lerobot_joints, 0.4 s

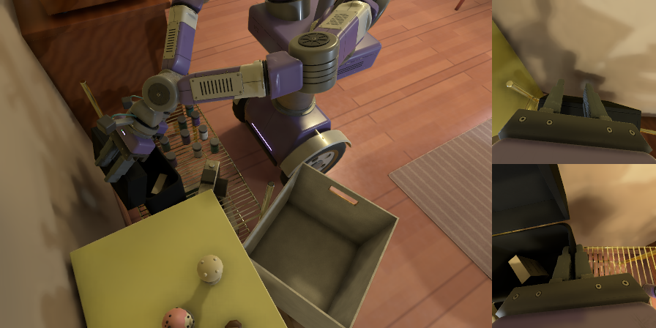R joints -7 90 26 56 62 -34 87, 688 104 575, 71 12 -70, 17 -99 0, 12. L joints 32 72 58 65 67 -42 55, 753 249 719, 74 7 -67, 14 -99 6, 38. Torso joints 8. Camera 676 674 1287, -30 -44 -85, -87 49 6
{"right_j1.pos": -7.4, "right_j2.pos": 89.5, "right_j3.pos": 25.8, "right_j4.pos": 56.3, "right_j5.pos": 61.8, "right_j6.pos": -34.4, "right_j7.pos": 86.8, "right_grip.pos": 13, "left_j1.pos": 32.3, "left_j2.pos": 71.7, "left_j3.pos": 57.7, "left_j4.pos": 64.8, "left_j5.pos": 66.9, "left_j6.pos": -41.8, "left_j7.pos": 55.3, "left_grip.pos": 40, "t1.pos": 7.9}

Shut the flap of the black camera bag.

{"right_j1.pos": -7.6, "right_j2.pos": 89.6, "right_j3.pos": 25.9, "right_j4.pos": 56.0, "right_j5.pos": 62.2, "right_j6.pos": -34.7, "right_j7.pos": 86.6, "right_grip.pos": 9, "left_j1.pos": 34.5, "left_j2.pos": 69.7, "left_j3.pos": 57.5, "left_j4.pos": 70.9, "left_j5.pos": 64.8, "left_j6.pos": -42.7, "left_j7.pos": 59.9, "left_grip.pos": 40, "t1.pos": 7.9}
